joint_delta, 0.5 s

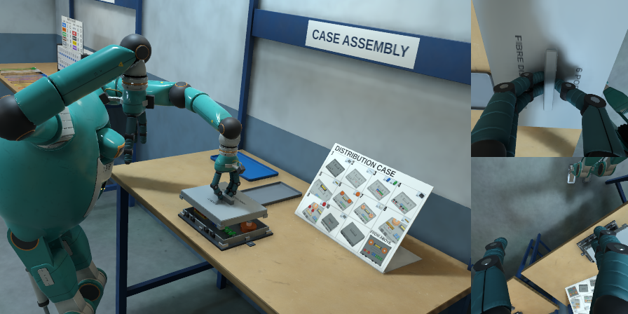R joints 119 110 -70 113 122 -115 -53, 298 -400 381, 1 0 -100, 0 100 0, 126, tips 0 -75 146, 12 74 147, -12 74 147. L joints 107 20 -86 57 -79 82 -85, 542 -45 110, 0 1 -100, -81 -59 0, 10, tips 0 14 146, 12 -14 147, -12 -14 147. Torso joints 467. Base. Camera 488 -1497 780, 5 94 -34, 100 -2 9

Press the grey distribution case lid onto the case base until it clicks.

R500500500500500501500500i500500500m500500500 L497452499422496498469490t500482491i500516494m500513494 B500500500
